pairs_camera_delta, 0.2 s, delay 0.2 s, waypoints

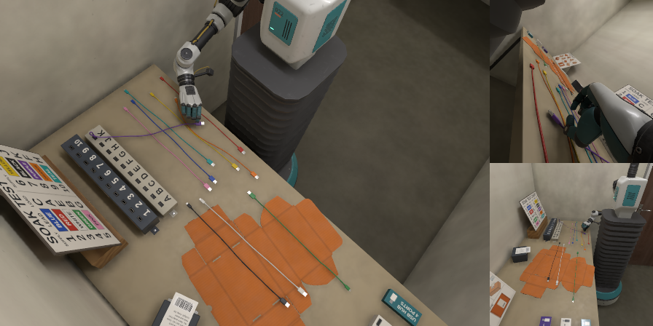R -195 -161 1350, -7 88 48, 39 46 -80, 3, tips 17 34 107, 18 60 108, 7 44 71, -10 41 62, -21 39 58. Base. Camera 2041, 11 -40 -91

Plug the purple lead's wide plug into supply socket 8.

position x=+0 y=-3 z=-1 rotation rx=+18.7 ry=+6.2 rz=-1.1 grip=+1 thumb thumb_x=+0 thumb_y=+0 thumb_z=+0 index index_x=+0 index_y=+1 index_z=+0 middle middle_x=+0 middle_y=+0 middle_z=+3 ring ring_x=+0 ring_y=+0 ring_z=+3 little little_x=+0 little_y=-1 little_z=+1
